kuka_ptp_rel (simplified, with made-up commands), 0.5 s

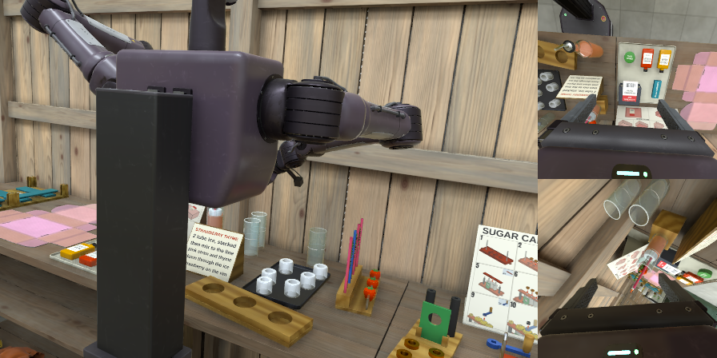R joints 86 22 -104 93 -16 -4 45, 549 163 306, 32 79 -52, -81 -5 -58, 110. L joints 17 130 -21 120 -70 33 112, 327 463 388, 0 0 -100, 0 100 0, 110. Torso joints 870. Base. Camera -614 -506 570, 87 46 -19, 48 -88 7

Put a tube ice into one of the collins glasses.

R: PTP_REL {A1 -7.37, A2 2.90, A3 3.58, A4 -1.04, A5 1.98, A6 -5.94, A7 22.75}
